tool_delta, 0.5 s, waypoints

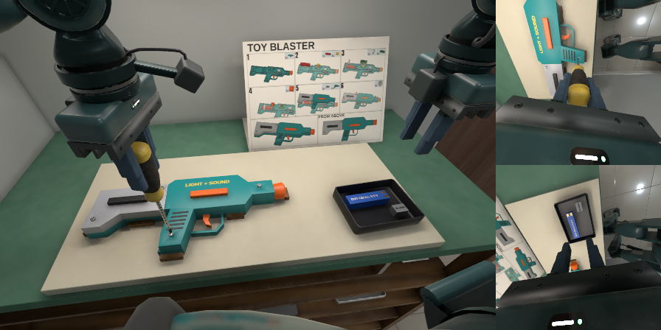R 279 239 317, 0 100 0, 13 0 -99, 30. L -143 231 233, 0 100 1, -13 1 -99, 29. Base. Head -19 43. Camera 459, 0 68 73, 100 0 0

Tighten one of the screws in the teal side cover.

R500500500500500501500 L500500499499500364472 B500500500
